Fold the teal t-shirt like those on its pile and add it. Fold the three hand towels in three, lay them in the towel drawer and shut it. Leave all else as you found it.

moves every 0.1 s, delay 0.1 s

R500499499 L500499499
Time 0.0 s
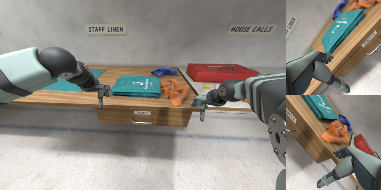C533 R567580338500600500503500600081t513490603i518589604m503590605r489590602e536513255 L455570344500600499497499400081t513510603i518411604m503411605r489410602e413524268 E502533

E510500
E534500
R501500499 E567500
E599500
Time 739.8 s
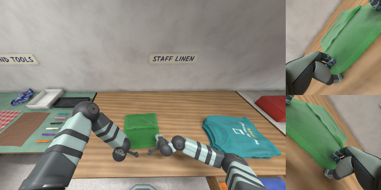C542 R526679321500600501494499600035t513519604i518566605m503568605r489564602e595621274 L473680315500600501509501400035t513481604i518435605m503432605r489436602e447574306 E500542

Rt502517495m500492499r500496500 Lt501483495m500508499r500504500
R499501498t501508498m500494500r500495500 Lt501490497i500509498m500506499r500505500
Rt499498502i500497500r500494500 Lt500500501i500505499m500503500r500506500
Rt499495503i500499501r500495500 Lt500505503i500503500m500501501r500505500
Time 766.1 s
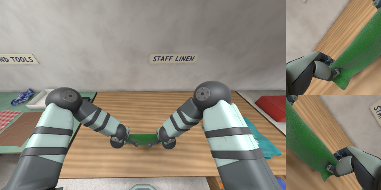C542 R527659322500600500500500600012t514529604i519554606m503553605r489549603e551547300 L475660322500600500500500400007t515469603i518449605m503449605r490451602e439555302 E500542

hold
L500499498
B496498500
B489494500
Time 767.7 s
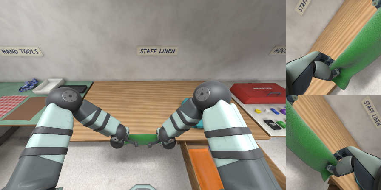C542 R527659322500600500499500600012t514529604i519554606m503553605r489549603e548547304 L475660322500600500500500400007t515469603i518449605m503449605r490451602e437555306 E500542

B448469500
B452472500
B458475500
B465479500
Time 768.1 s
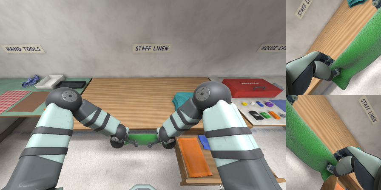C542 R527659323500600500499500600012t514529604i519554606m503553605r489549603e549548304 L474660323500600500500500400007t515469603i518449605m503449605r490451602e437555306 E500542

B472484501
B480488500
B488493500
B495497500
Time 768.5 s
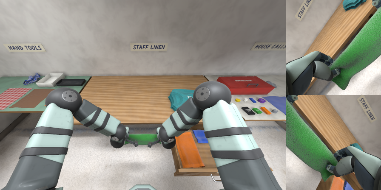C542 R527659323500600500499500600012t514529604i519554606m503553605r489549603e550548302 L474660323500600500500500400007t515469603i518449605m503449605r490451602e438555304 E500542

B499496500
B501490500
B500482500
B499476500
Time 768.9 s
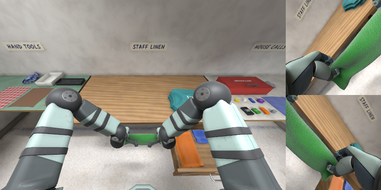C542 R528659322501600500500500600012t514529604i519554606m503553605r489549603e552548300 L475660322501600500500500400008t515469603i518449605m503449605r490451602e439555302 E500542

B498469500
B498463500
B498458500
B498453500
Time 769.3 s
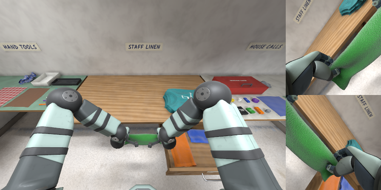C542 R527659322500600500500500600012t514529604i519554606m503553605r489549603e551547301 L475660322500600500500500400007t515469603i518449605m503449605r490451602e439555303 E500542

B498448500
B498443500
B498440499
B497436499
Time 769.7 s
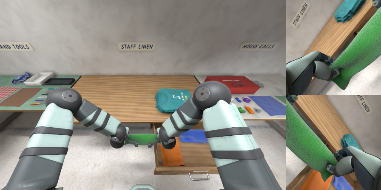C542 R527659322500600500499500600012t514529604i519554606m503553605r489549603e548547300 L475660322500600500500500400008t515469603i518449605m503449605r490451602e436555302 E500542

B497434500
B498433500
B498431500
B497430500
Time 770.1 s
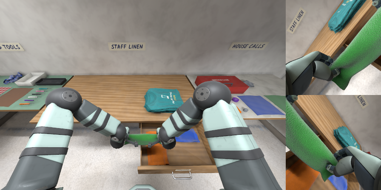C542 R527659322500600500499500600012t514529604i519554606m503553605r489549603e551547301 L475660322500600500500500400007t515469603i518449605m503449605r490451602e439555303 E500542

B497430500
B497431499
B497432499
B497434500
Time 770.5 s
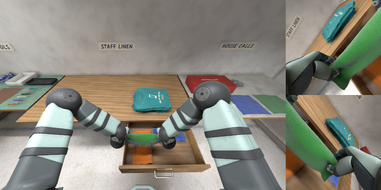C542 R527659322500600500499500600012t514529604i519554606m503553605r489549603e550547300 L475660322500600500500500400007t515469603i518449605m503449605r490451602e438555302 E500542

B498437500
B498440500
B498443500
B498448500
